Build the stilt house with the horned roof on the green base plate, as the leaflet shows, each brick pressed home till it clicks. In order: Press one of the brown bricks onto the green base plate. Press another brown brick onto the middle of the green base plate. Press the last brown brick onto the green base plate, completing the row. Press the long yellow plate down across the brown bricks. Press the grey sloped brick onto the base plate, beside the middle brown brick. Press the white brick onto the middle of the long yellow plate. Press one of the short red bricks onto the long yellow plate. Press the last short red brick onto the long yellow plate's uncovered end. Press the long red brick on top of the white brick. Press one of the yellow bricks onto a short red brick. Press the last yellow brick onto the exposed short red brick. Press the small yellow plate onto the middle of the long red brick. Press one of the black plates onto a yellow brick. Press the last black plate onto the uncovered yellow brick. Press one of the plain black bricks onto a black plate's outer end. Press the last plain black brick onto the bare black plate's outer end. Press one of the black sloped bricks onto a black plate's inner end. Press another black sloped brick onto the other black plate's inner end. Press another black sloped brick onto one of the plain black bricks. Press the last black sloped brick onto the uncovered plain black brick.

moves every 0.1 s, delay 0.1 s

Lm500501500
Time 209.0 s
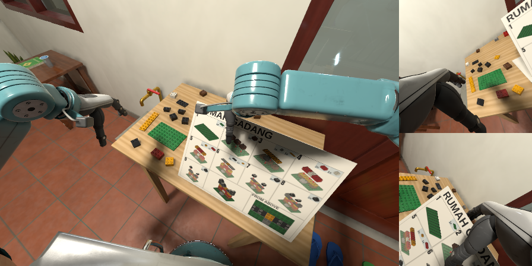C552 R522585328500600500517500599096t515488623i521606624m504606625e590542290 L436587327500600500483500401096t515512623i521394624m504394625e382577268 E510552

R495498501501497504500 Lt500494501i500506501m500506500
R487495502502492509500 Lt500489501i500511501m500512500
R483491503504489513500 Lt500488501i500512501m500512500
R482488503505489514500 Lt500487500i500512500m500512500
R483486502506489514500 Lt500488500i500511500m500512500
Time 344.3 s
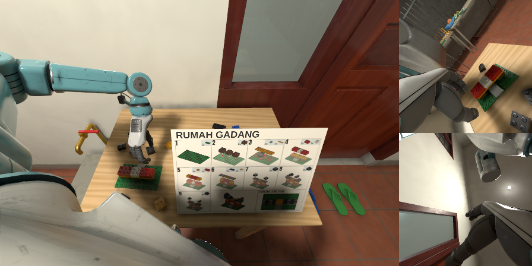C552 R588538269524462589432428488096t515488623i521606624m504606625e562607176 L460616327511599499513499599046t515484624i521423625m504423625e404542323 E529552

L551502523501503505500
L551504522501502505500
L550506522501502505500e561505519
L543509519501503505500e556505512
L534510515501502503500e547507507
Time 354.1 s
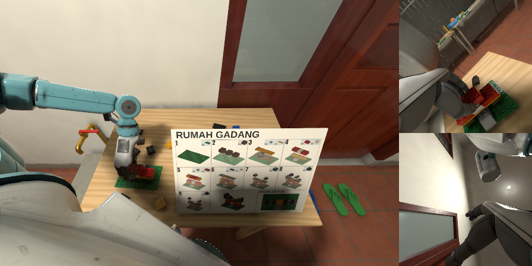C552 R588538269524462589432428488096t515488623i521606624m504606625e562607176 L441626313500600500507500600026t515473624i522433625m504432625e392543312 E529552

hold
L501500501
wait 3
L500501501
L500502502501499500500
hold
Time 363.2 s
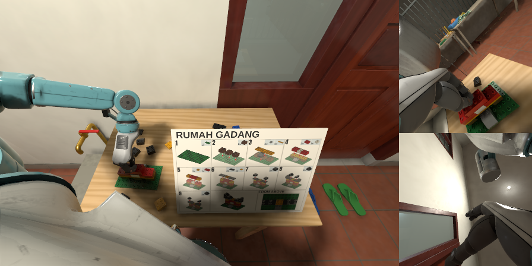C552 R588538269524462589432428488096t515488623i521606624m504606625e562607176 L441623314500600499507501600000t514458624i522450625m504450625e391543312 E529552

L501501499501499500500t503487495i499509496m500504498
L501501499501498499500t503486495
L499501500t503486495i498509496m501504498
L498501500500501500500
hold
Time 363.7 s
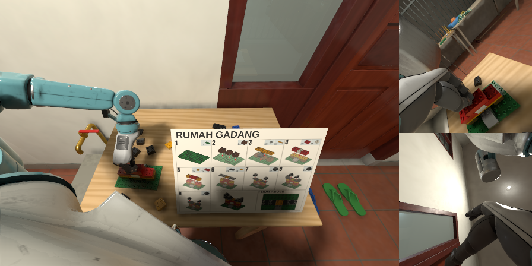C552 R588538269524462589432428488096t515488623i521606624m504606625e562607176 L441623314500600500507500600000t513457623i521451625m504451625e391543312 E529552

Lt502495498i500504498m500501499
Lt502500500i501500500m499499500
Li501500500
hold
L500502500t501499499
L500505500
L500508500
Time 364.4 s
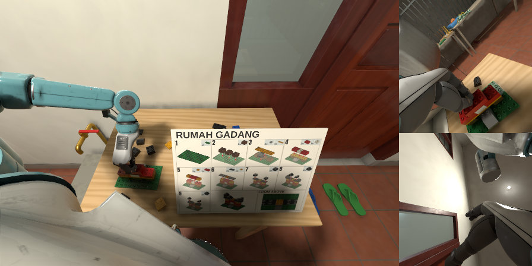C552 R588538269524462589432428488096t515488623i521606624m504606625e562607176 L441623314500600500508500600000t513459623i521451625m504450625e391543312 E529552

L500510501i501499500
L500512502m501500500
L500513502t502497499i500499500
Lt502491497i499503499m500502499
L499513503t503485495i499506498m500504499
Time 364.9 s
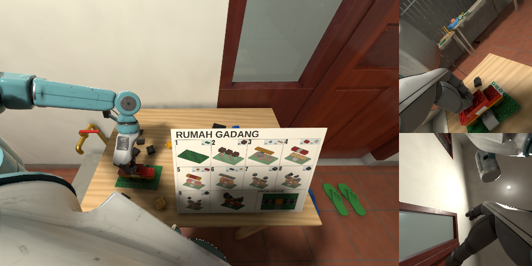C552 R588538269524462589432428488096t515488623i521606624m504606625e562607177 L441623313499600500507500600000t513460623i522453624m504451624e391543313 E529552

L500514503i499506498m500503499
hold
hold
Lt504485495i498506497
hold
hold
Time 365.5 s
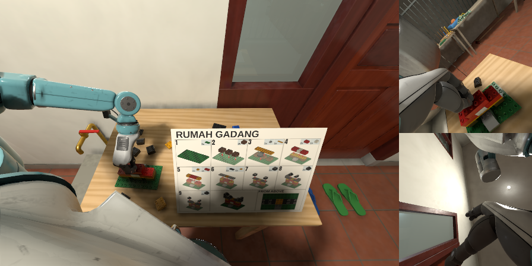C552 R588538269524462589432428488096t515488623i521606624m504606625e562607177 L441623313499600500508501600000t512459623i521454624m504452624e391543313 E529552

Lt503491497i500502499m500501500
Lt503496499i501498501m500499501
Lt504490497i500503499m500501500
L499498502500500499500t504489497
L500492503t503494498i500499500m500498500
L500487501t503502500i500493501m500494500
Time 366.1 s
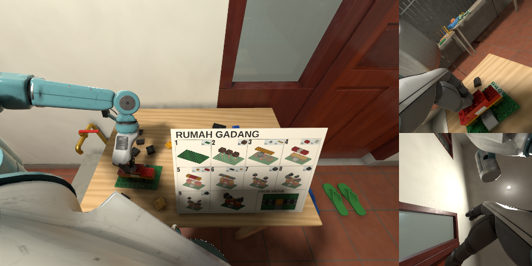C552 R588538269524462589432428488096t515488623i521606624m504606625e563607176 L441621313499600500507501600000t513458623i521451625m504450625e391542311 E529552

L500488500t502511501i500492500m500485502
L499491499500501499500t502517501i500482501m500481502
Lt501520501i500485500m500482500
L499499500t500517500i500482500m500487499
Li500488500m500491499
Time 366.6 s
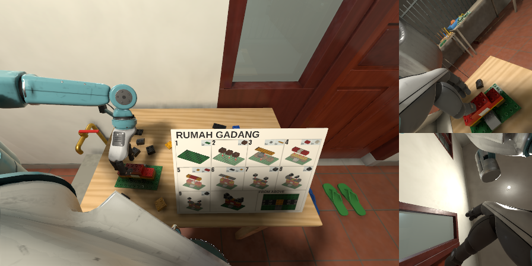C552 R588538269524462589432428488096t515488623i521606624m504606625e562607176 L441618313500600500508500600030t515476624i521433625m504429626e389542310 E529552

Li500492500
hold
hold
L501511500
L501521501500499500500
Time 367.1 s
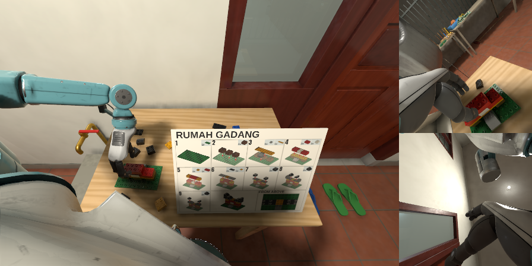C552 R588538269524462589432428488096t515488623i521606624m504606625e562607176 L441619314500600500508500600046t515483624i521423625m504423625e390542310 E529552

L501522501
L501517501
L500510500
hold
hold
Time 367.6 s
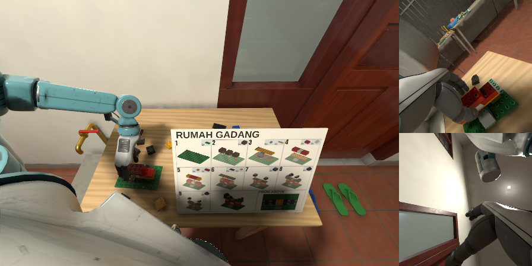C552 R588538269524462589432428488096t515488623i521606624m504606625e562607176 L441627314500600500507500600046t515483624i521423625m504423625e392544312 E529552

Lt500497500i500503500m500503500
Lt500491500i500508500m500508500
Lt500488500i500512500m500512500
Lt500498500i500501500m501500500
Lt501493499i500504499m500502499
Lt501486496i499508497m500503498
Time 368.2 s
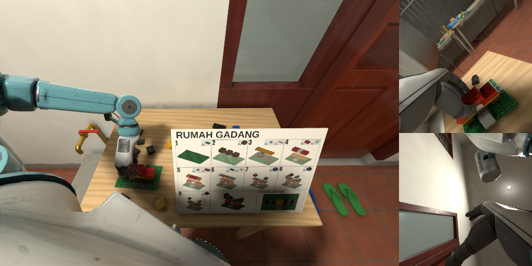C552 R588538269524462589432428488096t515488623i521606624m504606625e562607176 L441627314500600500507500600031t515476624i521430625m504429625e392544312 E529552

Lt502481495i499513497m500507498
hold
hold
Li500512497
hold
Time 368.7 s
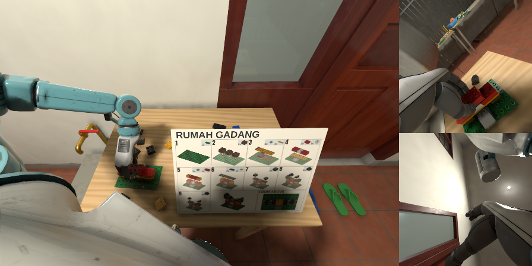C552 R588538269524462589432428488096t515488623i521606624m504606625e562607176 L441627314500600500507500600027t515473624i521432625m504431624e392544312 E529552

Lt502480494i500514496m500507498
L500499500t502475492i499517495m500508498
L500497500t502474491
Li499518494m501509497
Lt503473491
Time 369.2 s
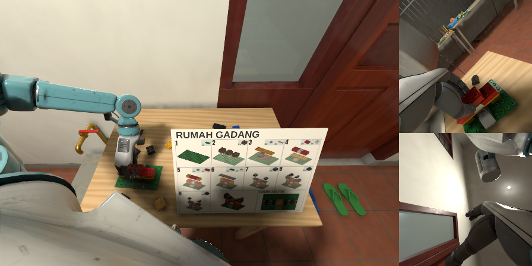C552 R588538269524462589432428488096t515488623i521606624m504606625e562607176 L441626314500600500507500600026t515473624i521432625m504431625e392544312 E529552

hold
hold
L500501500500499501500
hold
L500501500501499500500
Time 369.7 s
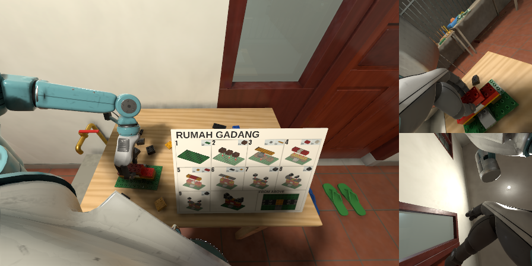C552 R588538269524462589432428488096t515488623i521606624m504606625e562607176 L441626314500600500507500600026t515473624i521432625m505431625e392544312 E529552

hold
hold
hold
L501500500
L501500500499501500500
hold
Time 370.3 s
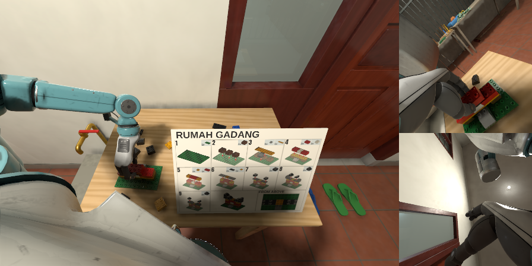C552 R588538269524462589432428488096t515488623i521606624m504606625e562607176 L441626314500600501506499600026t515473624i521432625m505431625e391544312 E529552

hold
hold
L500502500
L500505500
L500506500
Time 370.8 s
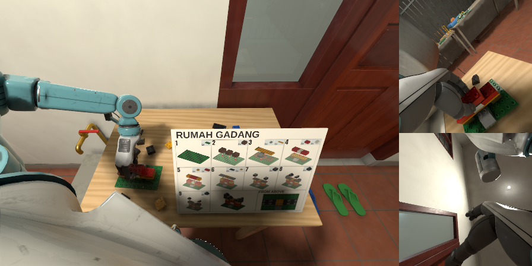C552 R588538269524462589432428488096t515488623i521606624m504606625e562607176 L441627314500600500507500600026t515473624i521432625m505432625e392544313 E529552

L500507500
L500508500
L500508501
hold
L499507500
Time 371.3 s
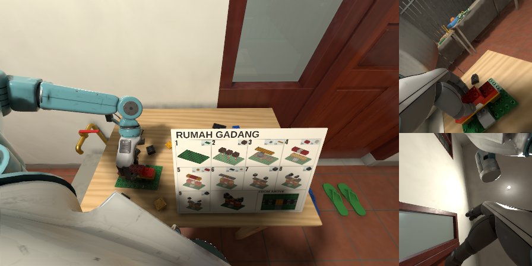C552 R588538269524462589432428488096t515488623i521606624m504606625e562607176 L441628314500600500507500600026t515473624i521433625m505432624e392545313 E529552

L499507500
L500508501
hold
hold
L500499501t502480493i500513496m500507498
L499497500t501493498i500505499m500502499
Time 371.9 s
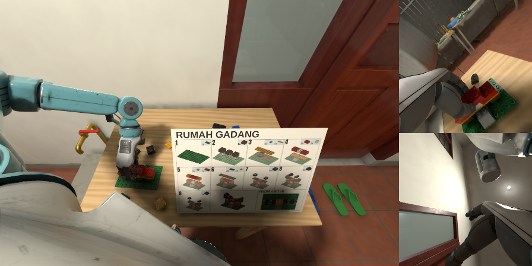C552 R588538269524462589432428488096t515488623i521606624m504606625e562607177 L441628314500600500507500600026t515473624i521433625m505432624e393545313 E529552

L499498500t500501500i500499500m500500499
Lt500501500m500499500
Lt500501500i500498500m500498500
L501497501t500501500i500498500m500498500
L504487502500498500500t500506500i500494500m500494500
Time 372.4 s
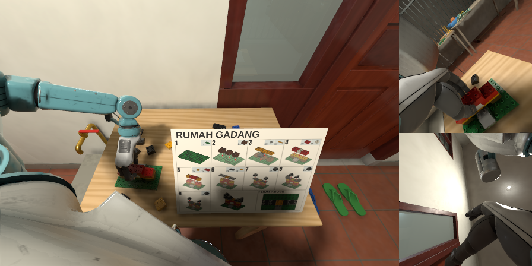C552 R588538269524462589432428488096t515488623i521606624m504606625e562607176 L441627314500600500507500600031t515476624i521430625m505430624e392544313 E529552

L510477503500496500500t500508500i500493500m500492500
L525477509500492500500m500494501
L539484515500488500500m500498501
L547491519500486500500
L550495519500485500500
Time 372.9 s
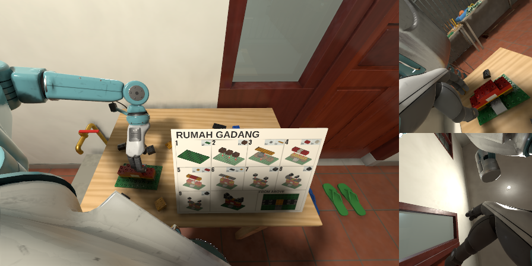C552 R588538269524462589432428488096t515488623i521606624m504606625e562607176 L454618319500600500493500600046t515483624i521423625m504422625e395544316 E529552

L550498519500485500500e533504523
L550501519500486499500e534503521
L549502519501487499500e535504519
L549503519501488500500e536506517
L549504519500492500500e541507516
